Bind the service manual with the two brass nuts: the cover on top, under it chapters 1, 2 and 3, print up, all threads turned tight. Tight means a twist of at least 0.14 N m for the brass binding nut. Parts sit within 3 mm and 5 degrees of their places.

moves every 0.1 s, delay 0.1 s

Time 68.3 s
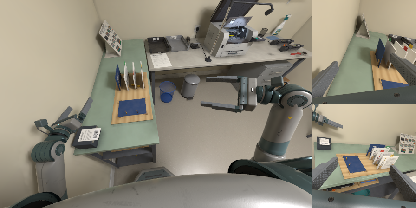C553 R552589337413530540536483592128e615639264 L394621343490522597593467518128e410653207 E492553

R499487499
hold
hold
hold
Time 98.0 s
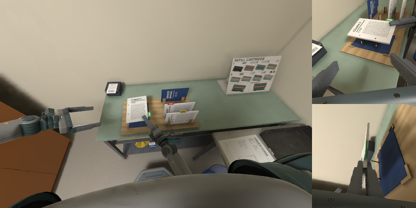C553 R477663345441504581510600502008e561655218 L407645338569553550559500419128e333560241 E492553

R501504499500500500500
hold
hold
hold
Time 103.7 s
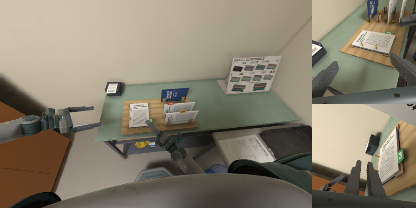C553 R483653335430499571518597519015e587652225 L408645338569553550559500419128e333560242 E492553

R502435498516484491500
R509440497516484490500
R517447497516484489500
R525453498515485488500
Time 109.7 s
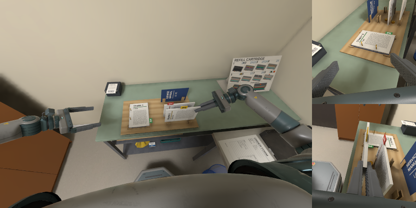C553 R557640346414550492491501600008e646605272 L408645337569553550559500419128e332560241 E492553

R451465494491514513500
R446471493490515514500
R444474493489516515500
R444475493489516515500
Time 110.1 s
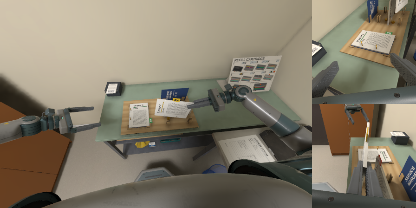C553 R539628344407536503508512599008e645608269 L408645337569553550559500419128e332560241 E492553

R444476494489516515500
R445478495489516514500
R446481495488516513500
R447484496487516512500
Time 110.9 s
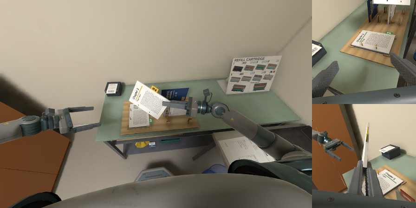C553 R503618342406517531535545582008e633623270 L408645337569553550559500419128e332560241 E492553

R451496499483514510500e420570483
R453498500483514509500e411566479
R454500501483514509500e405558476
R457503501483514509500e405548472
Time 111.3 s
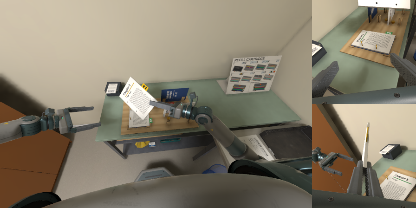C553 R487617342411516543542563565008e605646264 L408645337569553550559500419128e332560241 E492553

R461506501483514510500e409538466
R467512500484514510500e418528459
R473519500484514511500e428519452
R479527500485514512500e440511446
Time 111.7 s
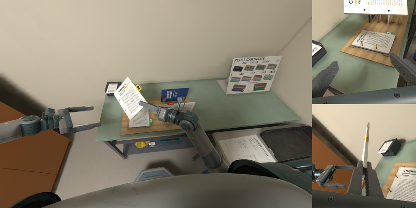C553 R476620343417516553544577546008e582655255 L408645337569553550559500419128e333560241 E492553

R486534500486514514500
R494541500488514515500e458500438
R501547501489513515500e465496439
R507553501490513516500e477493447
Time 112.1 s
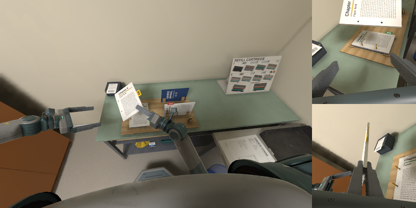C553 R471632343424513563537589526008e564658236 L408645338569553550559500419128e333560241 E492553

R511557501490514516500e492492459
R514560501490514517500e503493470
R516561501490514516500e510496482
R515556501491513515500
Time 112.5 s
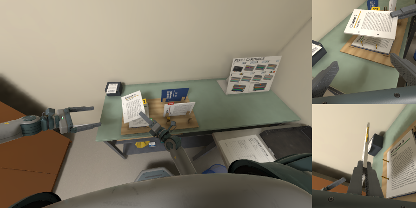C553 R475654344434506575520598509008e561655220 L408645338569553550559500419128e333560242 E492553

R513547500493510512500
R509532500495507509500
R506517500
hold
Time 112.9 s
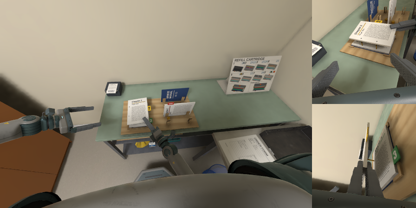C553 R478666345441505580509600501008e564655219 L408645338569553550559500419128e333560242 E492553

hold
hold
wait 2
R501497499
R501496499
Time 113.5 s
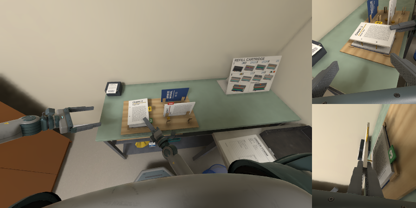C553 R478667345441505581509600500008e564655219 L408645338569553550559500419128e333560242 E492553

hold
hold
hold
R501499500501500501500
hold
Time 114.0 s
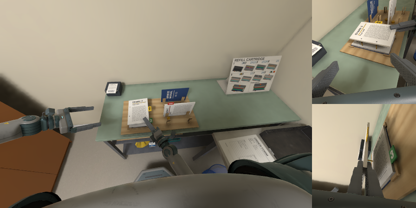C553 R478667345441505581509600500008e564655219 L408645338569553550559500419128e333560242 E492553

hold
R501500500501500501500
R501502500
R501504500501501502500
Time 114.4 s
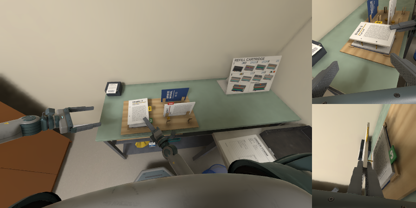C553 R478667345441505581509600500008e565655220 L408645338569553550559500419128e333560242 E492553

R501506500
R501506500
R501506500
R501505499
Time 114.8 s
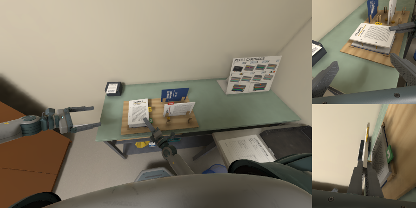C553 R478669345442504581507600501008e567656222 L408645338569553550559500419128e333560242 E492553

R500506499
R501506499501500500500
R501506500501500499500
R501506499
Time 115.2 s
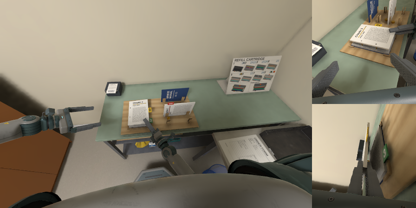C553 R478672345442504581507600501008e569656224 L408645338569553550559500419128e333560242 E492553

R501505499500500498500
R501504499
R501502499
hold
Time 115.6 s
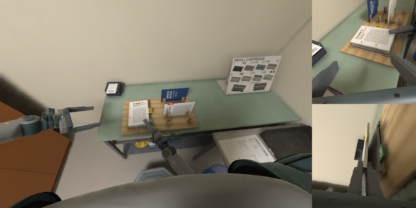C553 R478674345442505581509600501008e569656224 L408645338569553550559500419128e333560241 E492553

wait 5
R501499499
hold
hold
hold
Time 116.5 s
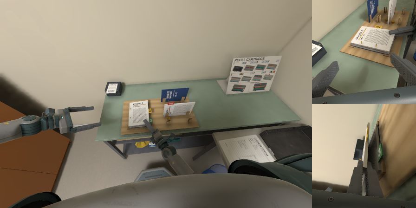C553 R478674345442505581510600500008e569656224 L408645338569553550559500419128e333560242 E492553

R501499500501500500510
R501499500501500500507
hold
R501499499
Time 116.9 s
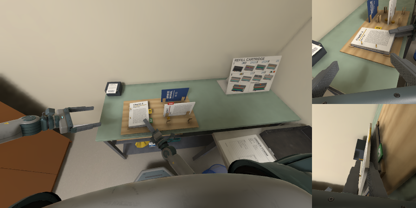C553 R478674345442505581510599501018e570656225 L408645338569553550559500419128e333560242 E492553

hold
R504498495
R507498490
R512498483
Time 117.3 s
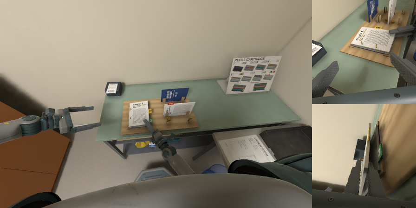C553 R479674344442505581510599501015e571656224 L408645338569553550559500419128e333560241 E492553

R516497478
R517491476502499500500
R515481476504496498500
R508464481508493496500
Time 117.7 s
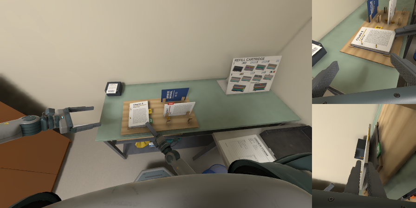C553 R484672337441504580511599503015e578653219 L408645338569553550559500419128e333560242 E492553

R500447487512489494500
R494435491515486493500
R492429493516484492500e529498526
R495430494517484491500e533497535
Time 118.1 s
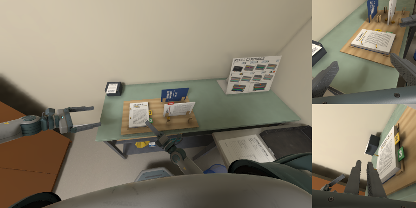C553 R483653334430498572517597519015e586652221 L408645338569553550559500419128e333560242 E492553

R499433495516484491500e538495544
R506438497516484490500
R512444499516484489500
R520450502516484488500
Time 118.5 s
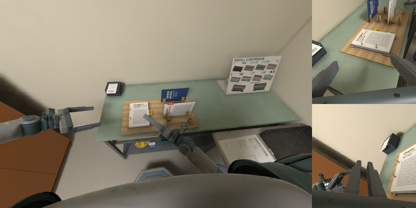C553 R483635333419496559522590537015e595651231 L408645338569553550559500419128e333560242 E492553

R527457504515484488500
R535464507514485487500e581444576
R542470509513485486500e583428572
R543475510512487487500e575420562
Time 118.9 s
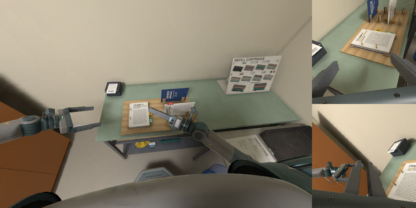C553 R493620335409501541527577558015e624634260 L408645337569553550559500419128e332560241 E492553

R541480510511488488500e564421550
R539484510510490489500e547435531
R541484510510490488500e534450515
R545481511511488487500
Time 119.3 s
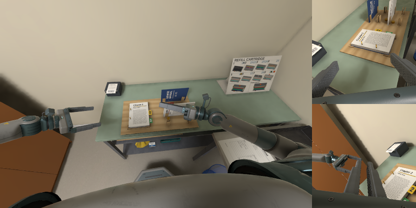C553 R507614338405510530529565570015e642611272 L408645337569553550559500419128e332560241 E492553

R549480512512486486500
R552481512513485486500
R553487514513485487500
R553494516514485487500
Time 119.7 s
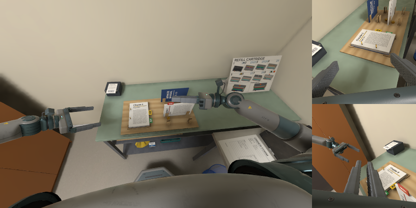C553 R521609342404521519527552581015e648602273 L408645337569553550559500419128e332560241 E492553

R552504517514485488500
R551513519515485488500
R550525521515485489500
R550535523516485490500
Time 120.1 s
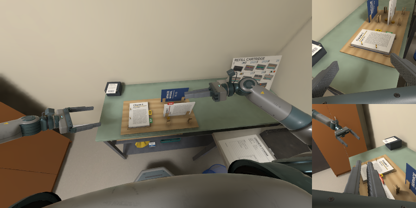C553 R540612350406534506517532593015e650596275 L408645337569553550559500419128e332560241 E492553

R547544523516485491500
R545550523515486491500
R543553523515486492500
R542555524515486492500
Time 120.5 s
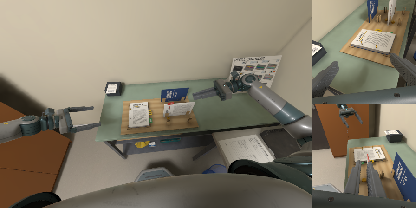C553 R556627358409542497503514599015e646602279 L408645337569553550559500419128e332560241 E492553

R536549521513487493500
R529541517511490493500
R519528511507493495500
hold
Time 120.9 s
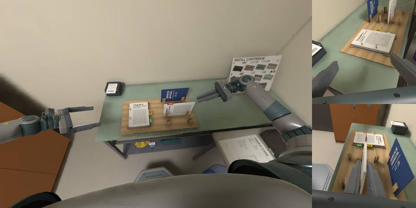C553 R567641364413548491490500600015e640606286 L408645337568553550559500419128e332560241 E492553

R504506501
hold
hold
hold
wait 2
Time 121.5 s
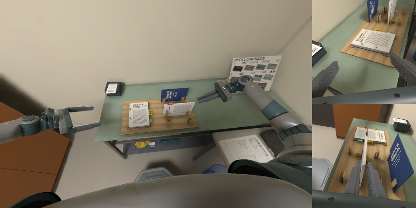C553 R568642365414550491489500599015e640606287 L408645337569553550559500419128e332560241 E492553

hold
R499500499
hold
hold
R500499499
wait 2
R494507498500501500511
R487516497
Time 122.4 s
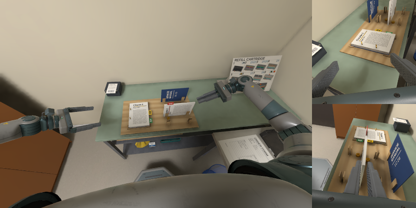C553 R567642365414550491489500599015e640606287 L408645337569553550559500419128e332560241 E492553

R479524496
R475526496
R477522497
R482517497
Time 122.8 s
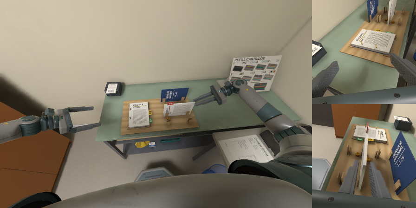C553 R561650364414550491490500599026e636611286 L408645337569553550559500419128e332560241 E492553

R489509498
R495504498
hold
hold
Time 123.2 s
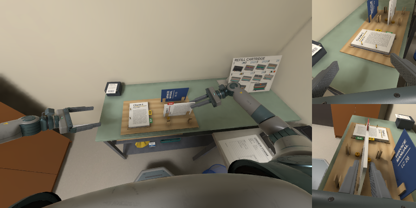C553 R557653363414550491490500599026e635613286 L408645337569553550559500419128e332560241 E492553

hold
R500499500501500500474
hold
hold
hold
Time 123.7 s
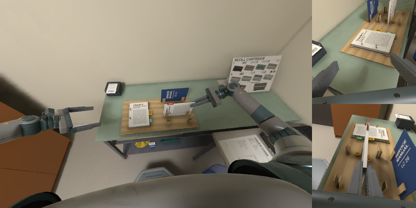C553 R557653363414550492490499599008e635613286 L408645337569553550559500419128e332560241 E492553

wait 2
R500498499
R500489499
R500477499
R499461499500500500500
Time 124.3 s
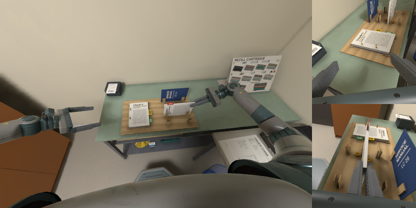C553 R557652363414550492490499599008e636612286 L408645337569553550559500419128e332560241 E492553

R496451498499501502500
R483450497497505505500
R468454495494509509500
R455462494492513512500
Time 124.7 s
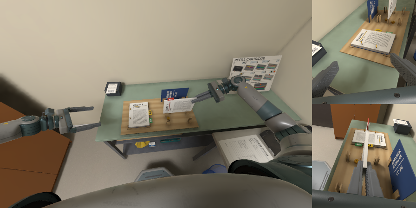C553 R555640363414550492491500600008e638608287 L408645337569553550559500419128e332560241 E492553

R448468493490514514500
R445473493490515515500
R444474493490516515500
R444476493489516514500
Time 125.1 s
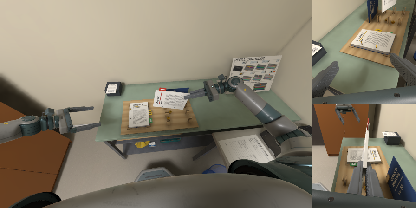C553 R539629362407538502506510599008e638611283 L408645337569553550559500419128e332560241 E492553

R444477492489516514500
R446480492488516513500
R447483490488516513500
R448486489487515512500
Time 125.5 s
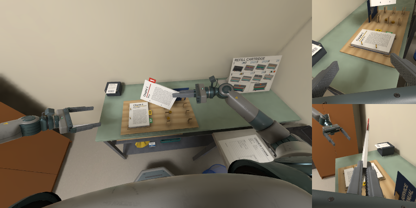C553 R521621360405525516523525594008e635617280 L408645337569553550559500419128e332560241 E492553

R449488487486515512500e483517503
R450490485485514511500e473527500
R451492484485514511500e454547489
R452495483484513510500e437561479
